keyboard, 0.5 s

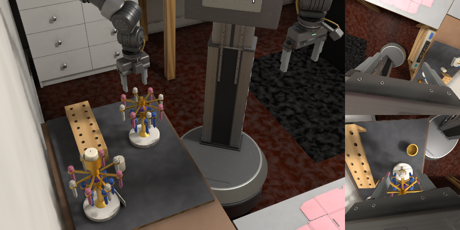R -142 897 1161, 0 100 0, 83 0 55, 70. L 381 673 981, 0 100 0, -88 0 -47, 110. Base. Camera 1116, 0 67 74, 100 0 0

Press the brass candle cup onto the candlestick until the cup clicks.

R> d15 f94 w47 e5
